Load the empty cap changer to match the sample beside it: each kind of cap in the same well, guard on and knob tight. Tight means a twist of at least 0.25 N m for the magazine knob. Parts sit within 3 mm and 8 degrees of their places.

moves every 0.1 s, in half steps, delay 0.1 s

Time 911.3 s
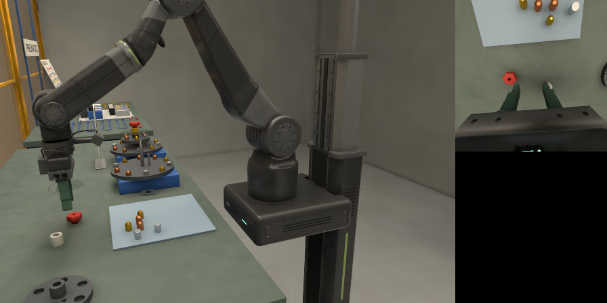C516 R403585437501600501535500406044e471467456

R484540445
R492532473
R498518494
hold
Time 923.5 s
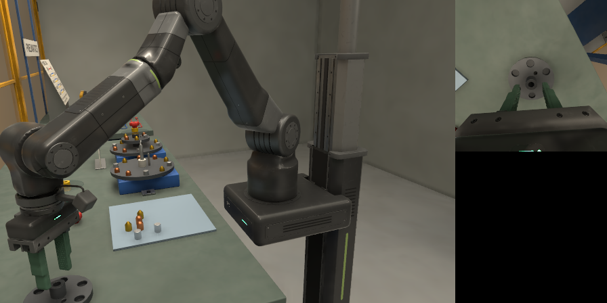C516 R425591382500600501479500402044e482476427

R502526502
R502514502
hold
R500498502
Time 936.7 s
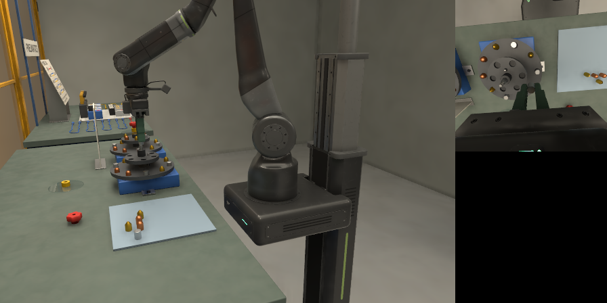C516 R431559516500600500535499406015e502447492

R466496606
R471518588
R481544561
R489556533
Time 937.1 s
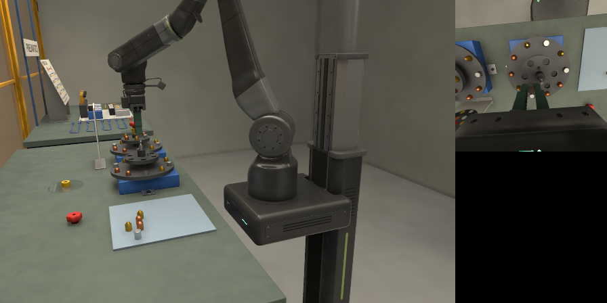C516 R425563535500600500535500406015e492451499

R497550512
R500532500
hold
R502502498
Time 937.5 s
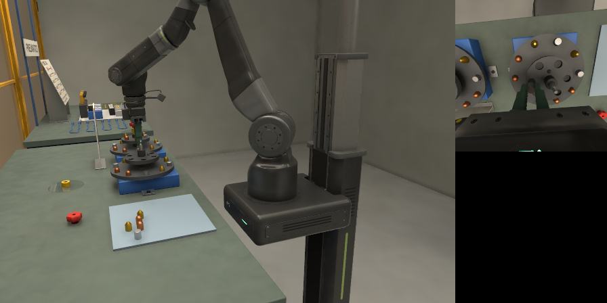C516 R424570537500600500535500406015e487453501

hold
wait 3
R504498496
hold
hold
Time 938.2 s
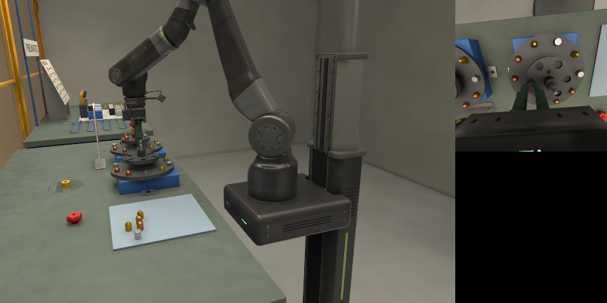C516 R425570536500600500535500406015e487453501

hold
R500508498
R500516498
R500522498
R502522498
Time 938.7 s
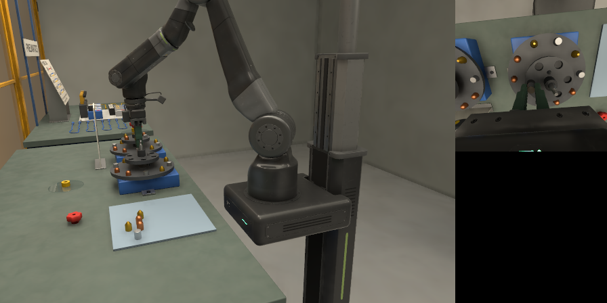C516 R424573536500600500535500406015e485454502

R502520498
R502514500500500500514
R500506500500500502510
hold
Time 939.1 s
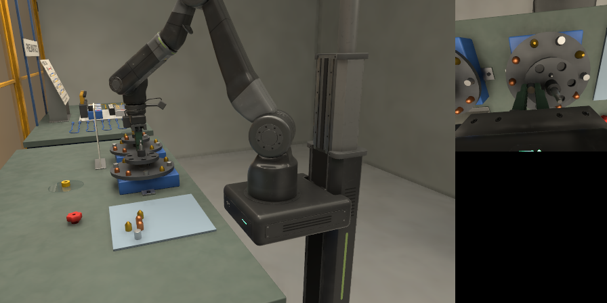C516 R424577536500600500535500406015e483455502

R502500498
hold
hold
R502496498
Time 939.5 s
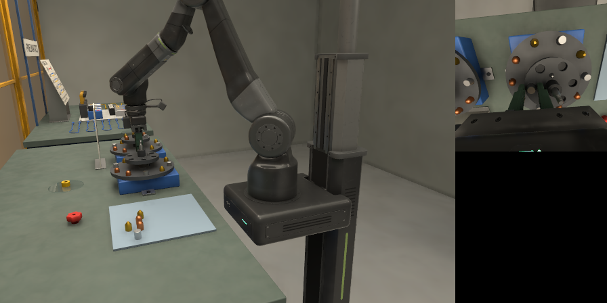C516 R424577536500600500535500406025e483455502

R502484498
R502466498
R502440498500498500505
R505418492500496500500
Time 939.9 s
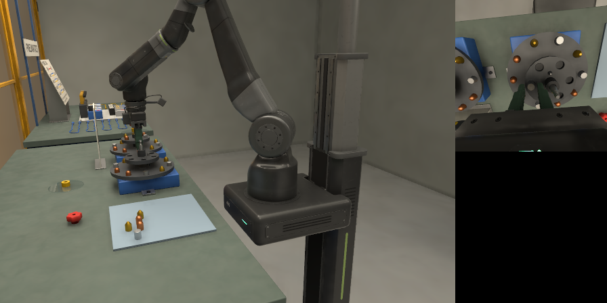C516 R424570536500600500536500407025e487453501

R508414475500490500500
R512428455500482500500
R518460427500478498497
R524492406500478498500
